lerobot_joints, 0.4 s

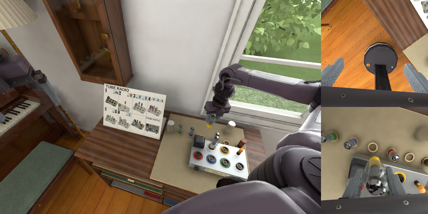R joints 89 84 -104 91 -74 -1 121, 401 -510 218, 1 0 -100, -42 -91 0, 40. L joints 150 18 -132 90 -74 55 148, 494 137 549, 0 0 -100, 0 -100 0, 110. Torso joints 865. Base. Head -29 46. Camera 127 -41 798, 61 -33 -72, -48 -88 0
{"right_j1.pos": 88.6, "right_j2.pos": 84.3, "right_j3.pos": -103.9, "right_j4.pos": 91.0, "right_j5.pos": -74.2, "right_j6.pos": -0.6, "right_j7.pos": 121.4, "right_grip.pos": 36, "left_j1.pos": 149.5, "left_j2.pos": 17.6, "left_j3.pos": -132.4, "left_j4.pos": 90.3, "left_j5.pos": -74.4, "left_j6.pos": 55.1, "left_j7.pos": 148.4, "left_grip.pos": 100, "t1.pos": 865.4, "forward.pos": 0.0, "left.pos": 0.0, "turn_left.pos": 0.0, "pan.pos": -28.7, "tilt.pos": 45.8}

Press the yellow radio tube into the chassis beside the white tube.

{"right_j1.pos": 92.6, "right_j2.pos": 100.6, "right_j3.pos": -101.9, "right_j4.pos": 103.1, "right_j5.pos": -81.0, "right_j6.pos": -2.6, "right_j7.pos": 117.1, "right_grip.pos": 24, "left_j1.pos": 149.5, "left_j2.pos": 17.5, "left_j3.pos": -132.4, "left_j4.pos": 90.1, "left_j5.pos": -74.4, "left_j6.pos": 55.2, "left_j7.pos": 148.3, "left_grip.pos": 100, "t1.pos": 865.1, "forward.pos": 0.0, "left.pos": 0.1, "turn_left.pos": 0.0, "pan.pos": -28.6, "tilt.pos": 45.8}
